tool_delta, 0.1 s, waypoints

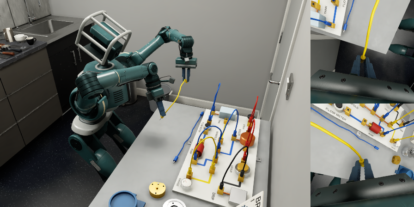R 22 689 984, 28 91 -31, 23 -37 -90, 12. L 162 685 1306, 2 99 -13, -95 6 30, 12. Base. Camera 844, -1 54 84, 100 2 0

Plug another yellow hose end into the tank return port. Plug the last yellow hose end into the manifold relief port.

R540521505497510516488 L505460493500513498488 B500500500
